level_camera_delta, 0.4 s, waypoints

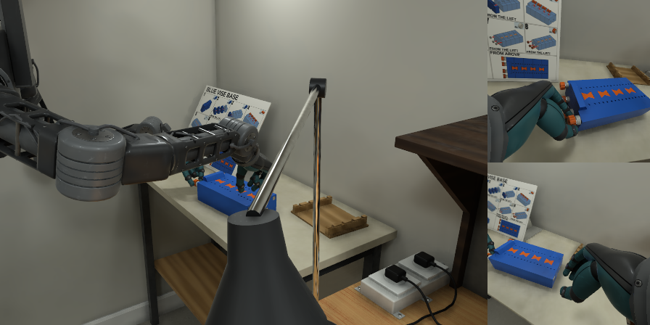R 9 450 1050, -24 93 29, 77 0 64, 20, tips 15 29 124, 24 64 125, 6 64 125, -10 40 66. L -150 542 1305, 32 76 -56, -73 -18 -66, 10, tips 15 -26 125, 16 -58 126, 6 -44 74, -10 -41 66. Base. Camera 595, 0 34 94, 100 0 0

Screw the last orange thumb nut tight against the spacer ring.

R500500500500500500501t500500500i500500500m500500500r500500500 L499500499510500488490t501478494i503519491m500500495r500500495 B500500500
